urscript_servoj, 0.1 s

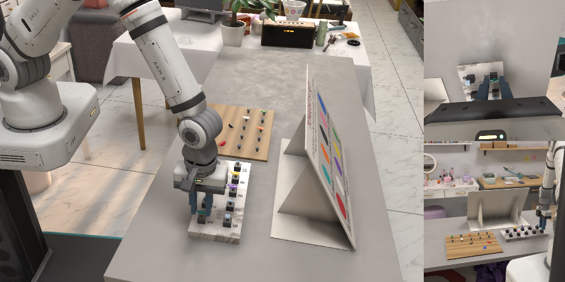R joints 24 42 107 0 31 -109, 535 -216 65, 0 0 -100, -99 10 0, 23. Torso joints 543. Base. Camera 606 -848 699, -6 82 -57, 100 9 1
servoj([0.4272, 0.7331, 1.8615, 0.0028, 0.5426, -1.8982])
rq_move(203)
set_torso([0.543])
set_base([0.000, 0.000, 0.0000])

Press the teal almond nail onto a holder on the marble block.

servoj([0.4270, 0.7501, 1.8568, 0.0027, 0.5308, -1.8976])
rq_move(224)
